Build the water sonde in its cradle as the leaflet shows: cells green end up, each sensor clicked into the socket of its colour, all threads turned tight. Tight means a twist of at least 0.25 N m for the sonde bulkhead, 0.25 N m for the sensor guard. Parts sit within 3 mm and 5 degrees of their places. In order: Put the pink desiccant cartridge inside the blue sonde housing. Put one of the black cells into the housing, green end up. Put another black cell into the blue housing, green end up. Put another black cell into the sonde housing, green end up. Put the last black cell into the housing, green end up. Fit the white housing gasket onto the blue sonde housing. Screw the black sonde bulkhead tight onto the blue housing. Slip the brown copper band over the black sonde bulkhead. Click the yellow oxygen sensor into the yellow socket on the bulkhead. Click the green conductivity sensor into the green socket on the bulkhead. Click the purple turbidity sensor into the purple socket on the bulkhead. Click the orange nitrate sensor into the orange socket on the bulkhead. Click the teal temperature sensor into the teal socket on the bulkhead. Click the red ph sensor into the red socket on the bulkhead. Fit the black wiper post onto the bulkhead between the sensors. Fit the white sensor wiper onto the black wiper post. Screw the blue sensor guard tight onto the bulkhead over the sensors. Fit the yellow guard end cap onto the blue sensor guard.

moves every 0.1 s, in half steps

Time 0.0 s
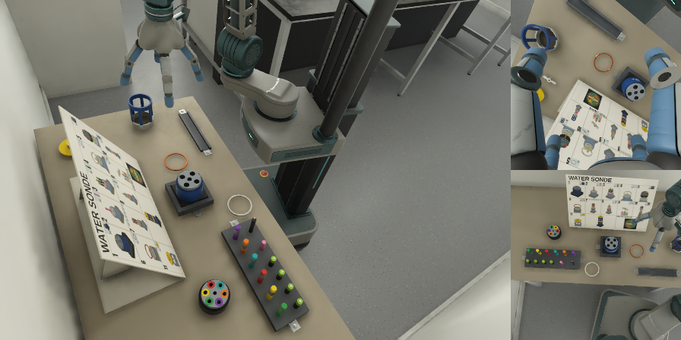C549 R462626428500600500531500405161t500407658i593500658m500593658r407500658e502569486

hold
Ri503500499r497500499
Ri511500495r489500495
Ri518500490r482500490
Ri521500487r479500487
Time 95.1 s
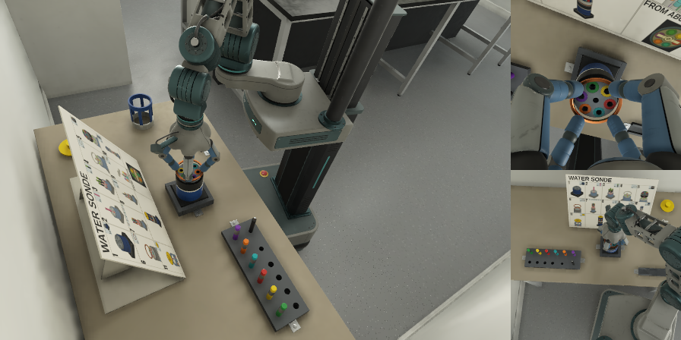C549 R483667392500600500494500600054t500464656i536500657m500537656r464500656e498558447

R500510500
R500510500
R500508500
hold
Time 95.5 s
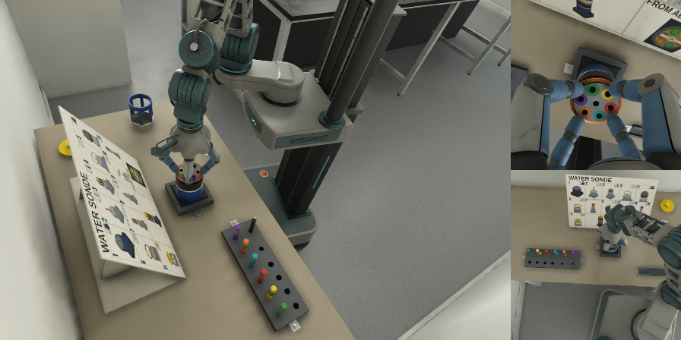C549 R483670392500600501494499600054t500464656i536500657m500537656r464500656e498559446

hold
Ri491500497r507500498
Rt500501500i498500501m500493499r502500501
Rt500487504i525500506m500512505r478500507
Rt500466506i561500499m500533506r443500501
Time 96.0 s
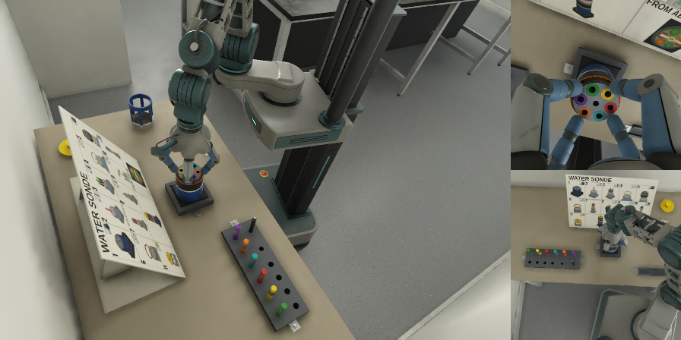C549 R483670392500600500494500600063t500458659i545500660m500539659r455500661e498559446

Rt500453503i576500487m500550503r417500482
Rt500456497i562500481m500544498r438500482
Rt500473495r466500484
Rt500487496i516500490m500516495r486500490
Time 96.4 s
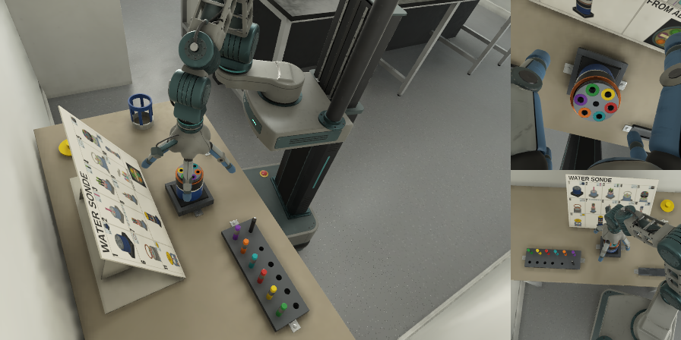C549 R483670392500600500494500600159t500409658i615500645m500587660r385500646e498559446

Ri510500492r490500491
R500498500t500502499i507500494m500500498r492500493
R500478500t500512500m500489500
R501452498t500512500m500488500
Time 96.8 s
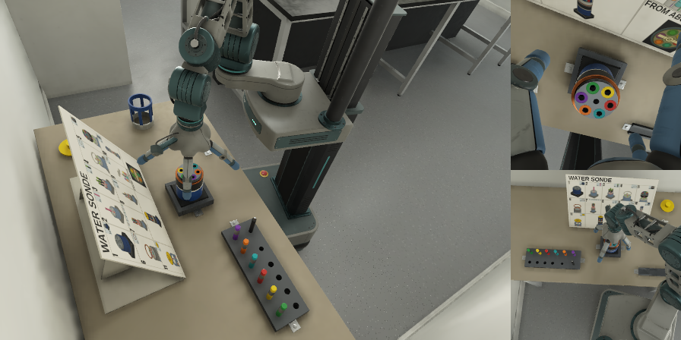C549 R483666392500600500494500600153t500414658i623500639m500586658r376500638e498558447

R510446488500494500500t500512500m500488500
R525454469500486500500t500511500m500489500
R548470438500476500500t500512500m500489500
R569484412502466501500t500512500m500489500
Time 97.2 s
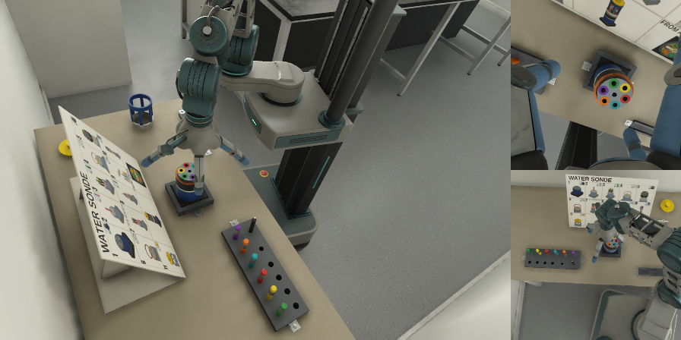C549 R489658385500600500484500599128t500427658i624500638m500574658r376500638e501557447

R581496398503458499500t500511500m500489500
R583506394501454498500t500512500m500489500
R582512396498452499500t500512500m500489500
R582514396497452501500t500512500m500489500
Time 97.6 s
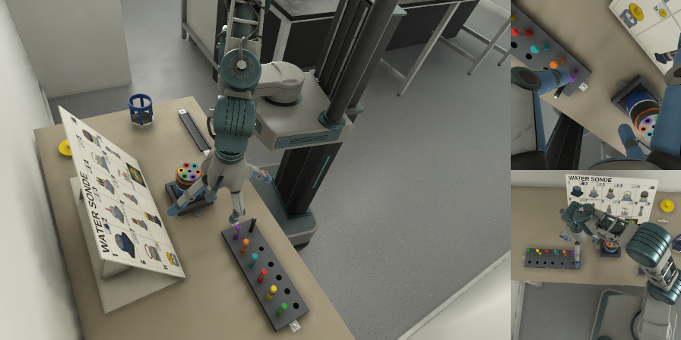C549 R509659360500600501448499586098t500443658i624500638m500560658r376500638e508562427

R584518397498452499500t500512500m500489500
R582524396498450499500t500512500m500488500e542548410
R579528396498452499500t500512500m500488500e545554408
R580532399497454501500t500513500m500488500e552560410
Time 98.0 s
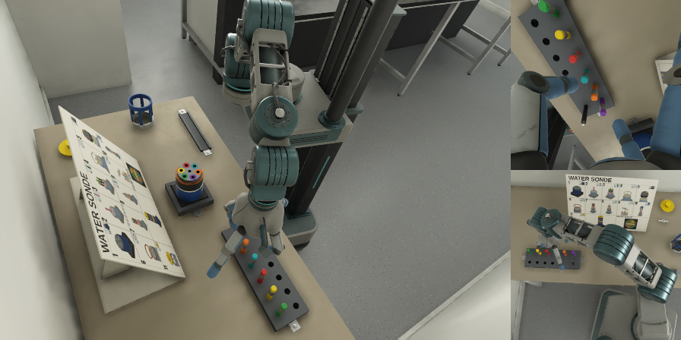C549 R527664338500600501421499562070t500458658i624500638m500547658r376500638e518572407

R578538403497456501500t500513500m500487500
R570544410497462501500t500506500m500487500
R552550431498472499500t500506500m500492500
R533556457498482499500t500505499i499500501m500494498r501500501
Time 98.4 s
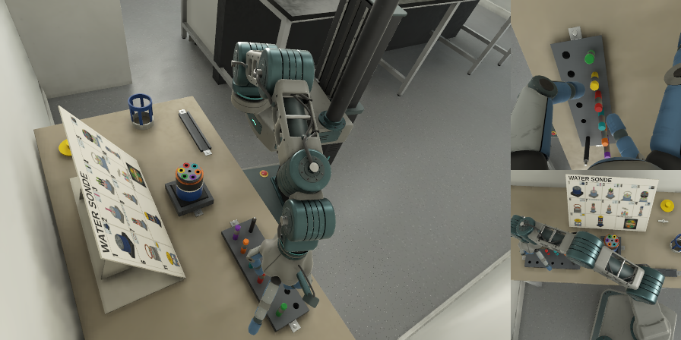C549 R540673322500600502409499541049t500467658i624500638m500535658r376500638e529586389

R513556480497490501500t500503500i500500499m500496500r500500501
R502552494t500503499i499500500m500494498
R500534500t500499500i501500499m500499500
Rm500499500
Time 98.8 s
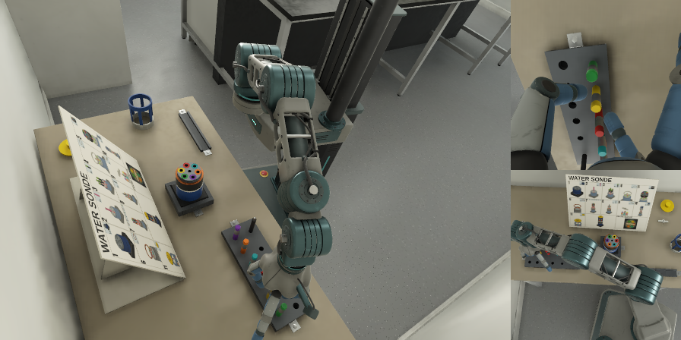C549 R542684319500600501407499537041t500471657i624500638m500530657r376500638e531592385

R499500502i500500501
Ri500500501
hold
hold
R500498500
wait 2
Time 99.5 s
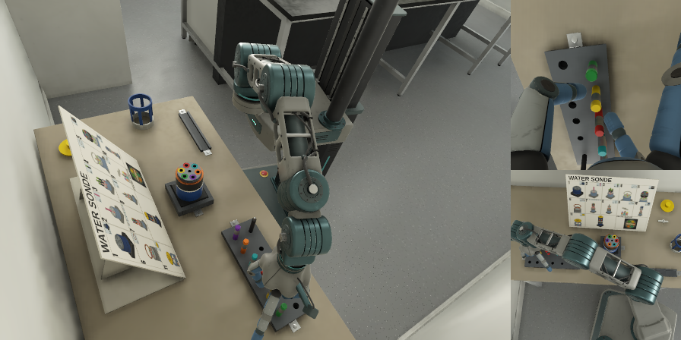C549 R542683319500600500407500537042t500470657i624500638m500530657r376500638e531592385

Rt500503500m500497500
Rt500505500m500496500
Rm500496500
Rt500505500m500496500
Rt500505500m500496500
